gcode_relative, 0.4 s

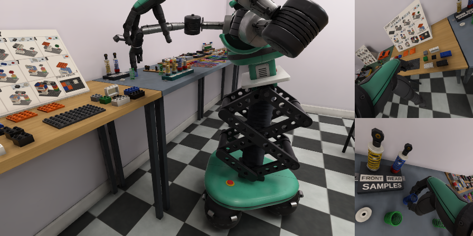R 680 -14 849, 0 0 -100, 62 -79 0, 21, tips 15 29 124, 23 65 126, 6 65 125, -9 40 61, -21 40 55. L 362 432 1021, -1 -1 -100, -98 -19 1, 96, tips 15 12 123, 21 -106 124, 4 -106 125, -13 -107 122, -28 -104 102. Base. Camera 90 1010 1042, 28 -87 -41, -95 -30 -3

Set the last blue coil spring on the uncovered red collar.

T1 G91 G1 X-21.6 Y-13.7 Z38.8 A-0.1 B0.0 C-0.4 S6.5
T1 M100 (thumb) -0.9 0.1 0.5
T1 M100 (ring) -1.0 -0.1 -1.4
T1 M100 (little) -0.2 1.1 -1.1
